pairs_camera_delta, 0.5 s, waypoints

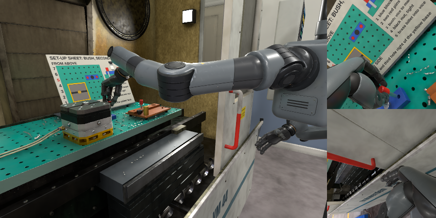R 499 157 893, -57 28 -78, -65 43 63, 96, tips 17 -13 122, 29 106 123, 6 107 125, -18 107 121. L -244 -31 880, -21 97 14, 78 26 -57, 9, tips 17 -34 123, 25 -61 125, 6 -58 124, -13 -42 57. Base. Camera 1216, -1 -97 -25

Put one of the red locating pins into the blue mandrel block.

R: position x=+0 y=+0 z=+0 rotation rx=+0.1 ry=+0.0 rz=+0.1 thumb thumb_x=+0 thumb_y=+0 thumb_z=+0 index index_x=+0 index_y=+0 index_z=+0 middle middle_x=+0 middle_y=+0 middle_z=+0 ring ring_x=+0 ring_y=+0 ring_z=+0 | L: position x=+0 y=+7 z=+1 rotation rx=+1.2 ry=+0.1 rz=-0.6 grip=-9 thumb thumb_x=+1 thumb_y=-14 thumb_z=-4 index index_x=-1 index_y=+7 index_z=-2 middle middle_x=+0 middle_y=+6 middle_z=-3 ring ring_x=+0 ring_y=+0 ring_z=+0 | base forward=+0 left=+0 turn_left=+0.0
